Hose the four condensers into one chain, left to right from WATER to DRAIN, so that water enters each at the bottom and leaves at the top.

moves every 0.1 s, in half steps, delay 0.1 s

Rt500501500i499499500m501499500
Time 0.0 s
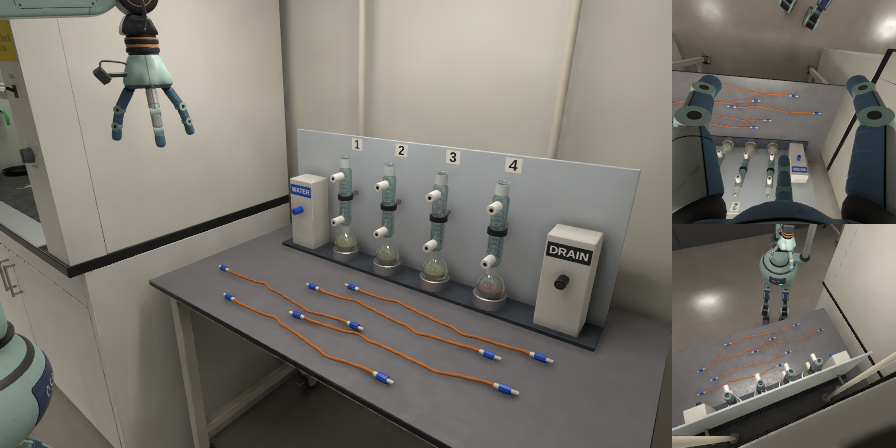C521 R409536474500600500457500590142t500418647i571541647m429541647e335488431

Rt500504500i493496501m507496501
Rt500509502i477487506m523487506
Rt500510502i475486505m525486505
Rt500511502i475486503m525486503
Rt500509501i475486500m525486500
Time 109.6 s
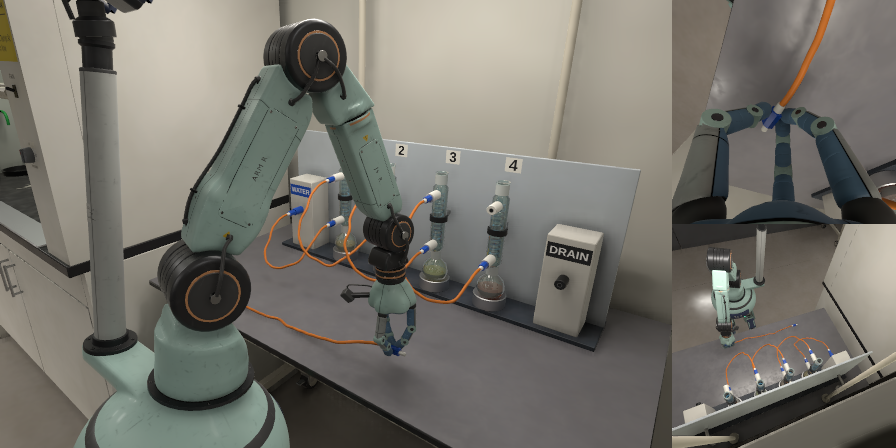C521 R531636446507600495553500585007t500476645i504502646m495501647e485500430

R558420545500440500500
R561422546500438500500
R561424546500438500500
R562424549500436500500
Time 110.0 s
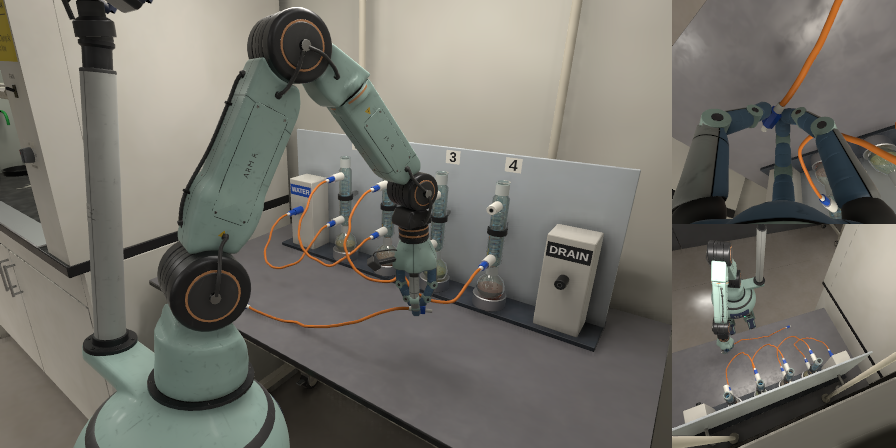C521 R544619456508600499511500599007t500476645i504502646m495501647e482497428

R563426551500436500500
R563428551500436500500
R562430549500436500500
R566428552499436498500
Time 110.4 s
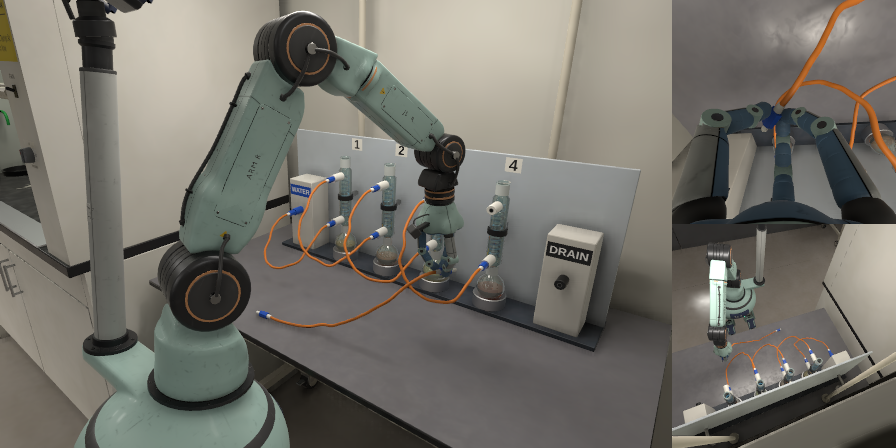C521 R557603467507600503463500593007t500476645i504502646m495501647e485500429

R564432553499438498500
R564436553500440500500
R562442552500446500500
R553456548500464500500
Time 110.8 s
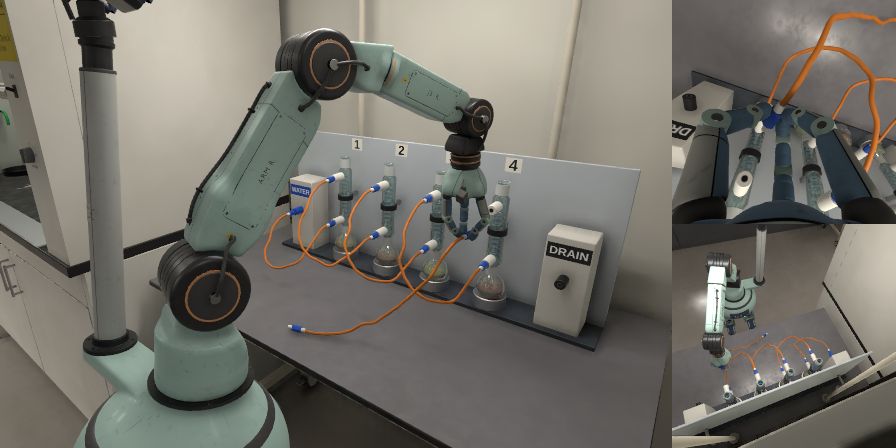C521 R571589479505600505427500568007t500476645i504502646m495501647e494506434

R542470540502482499500
R530482530
R519492520
R510498511
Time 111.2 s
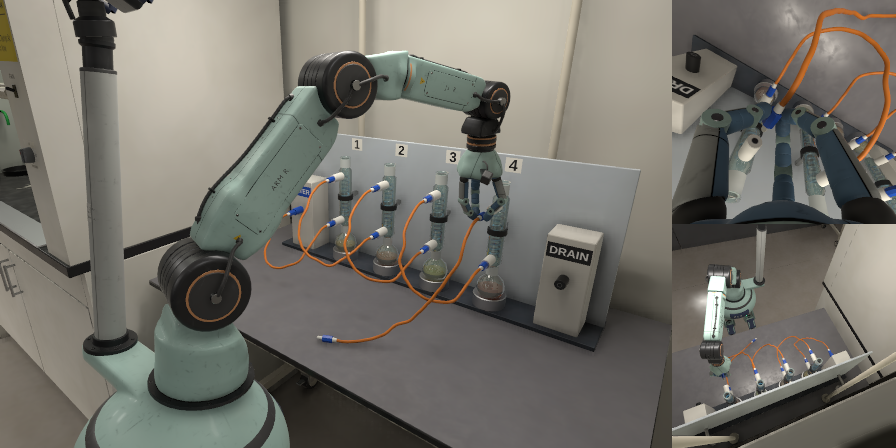C521 R578584485505600506422500562007t500476645i504502646m495501647e501512438

hold
hold
hold
hold
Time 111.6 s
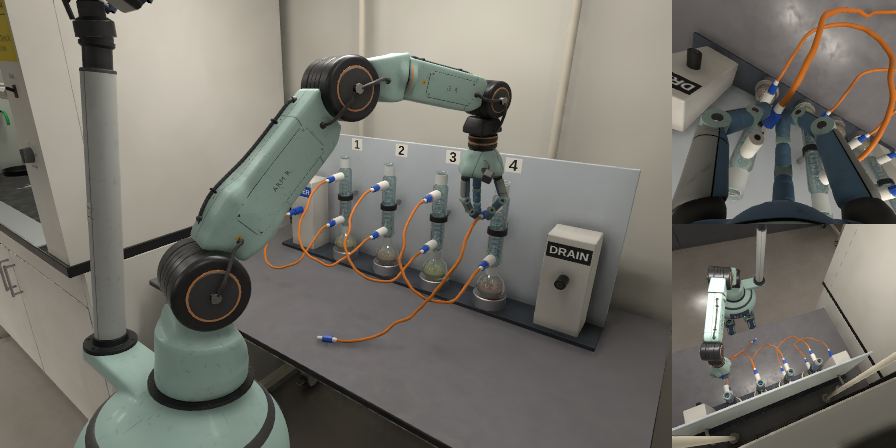C521 R579584486505600506422500562007t500476645i504502646m495501647e501513438

hold
hold
R505500506500498500500
R512502514
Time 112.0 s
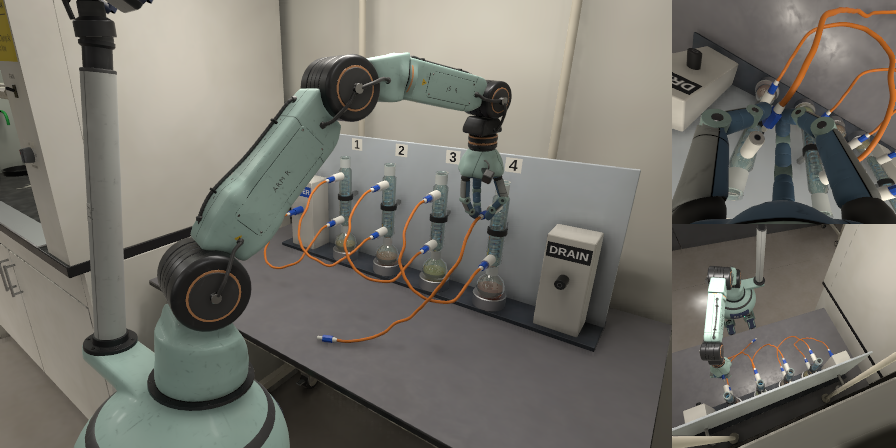C521 R579584486505600506422500562007t500476645i504502646m495501647e501513439

R515504517498498501500
R515502517
R513500513
R510498511
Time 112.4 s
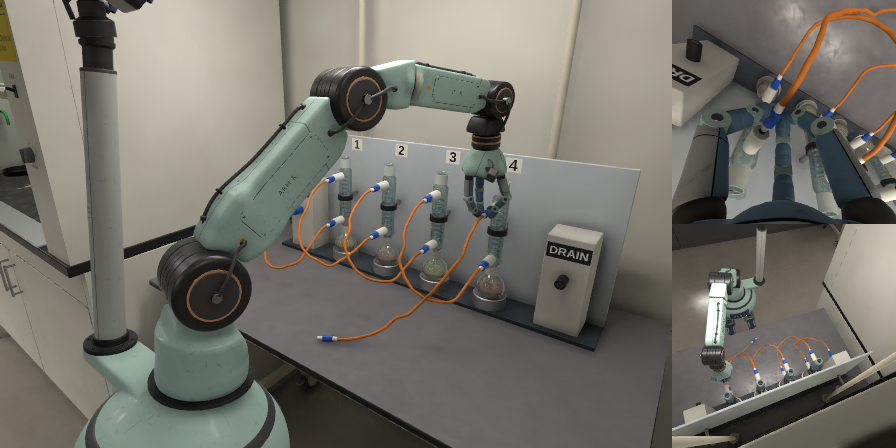C521 R582585490504600506421500561007t500476645i504502646m495501647e505518442

R505500506
hold
hold
R506500508
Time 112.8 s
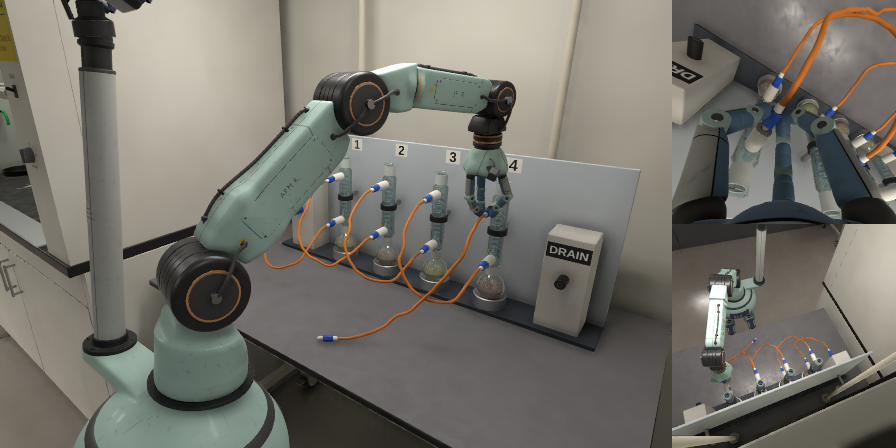C521 R582585490504600505421500562007t500476645i504501646m495501647e506519442

R509500513
R511502517
R512502519
R512500521
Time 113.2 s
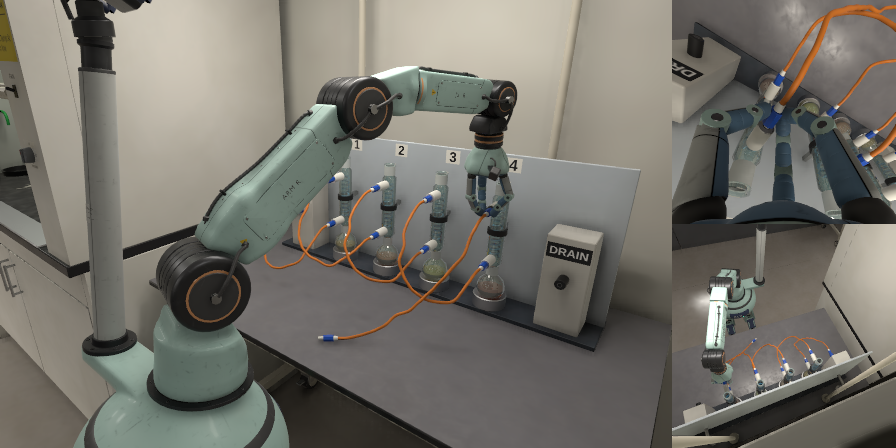C521 R584584491504600505421500562007t500475645i505501646m496501646e508522443

R514502524
hold
hold
Ri458478452
